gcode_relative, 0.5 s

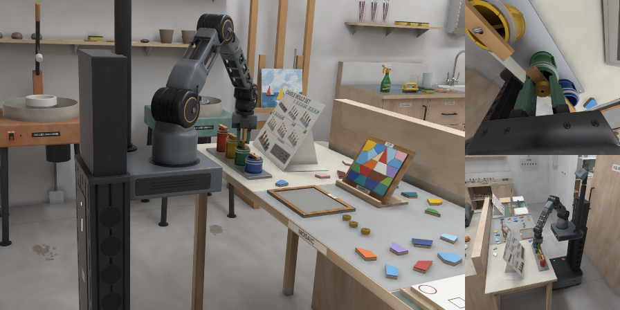R 436 274 960, 1 0 -100, 90 -45 1, 25. Base. Camera -443 -1441 1426, 42 87 -27, 90 -42 5

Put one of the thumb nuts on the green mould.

G91 G1 X0.3 Y0.3 Z-0.2 A0.2 B0.2 C-55.3 S13.5
